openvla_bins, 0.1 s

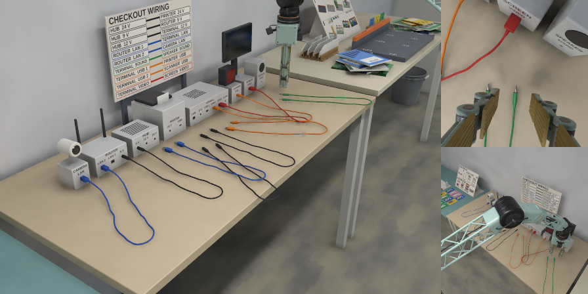R 267 -284 2011, 0 88 48, 21 -46 86, 54. Base. Camera 1567, -1 -88 -47

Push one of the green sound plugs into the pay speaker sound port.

130 128 128 128 128 128 78 128 128 128
